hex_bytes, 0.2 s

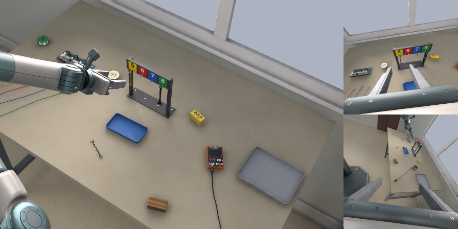R 314 922 302, -36 66 66, 71 -26 65, 128. L -130 1051 986, 41 65 63, 84 0 -54, 60. Camera 1257, 5 78 63, 100 -6 0

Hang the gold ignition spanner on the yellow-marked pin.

done
